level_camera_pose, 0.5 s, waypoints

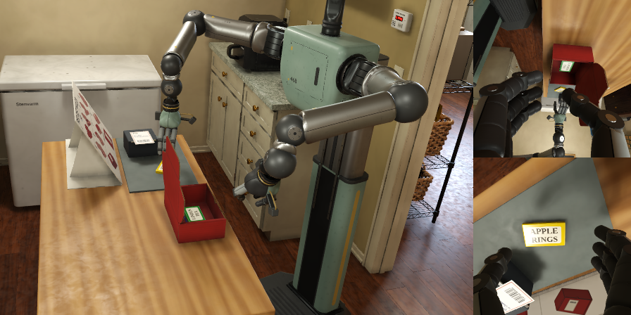R -181 839 1730, 0 100 -1, -10 -1 -99, 108, tips 0 -64 145, 23 62 147, 0 62 147, -23 62 147. L 97 705 1179, -21 77 60, -95 0 -33, 25, tips 0 22 145, 23 -21 147, 0 -20 147, -23 -21 146. Base. Camera 1821, 4 45 89, 100 -9 0
R455710683500600499490499401108t500500500i500500500m500500500r500500500 L524676545479577560405500467025t500500500i500500500m500500500r500500500 B500500500

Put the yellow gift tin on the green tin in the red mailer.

R452710688501600499486499401108i500499500r500499500 L524676545479577560405500468026t500501501i500500501m500500501
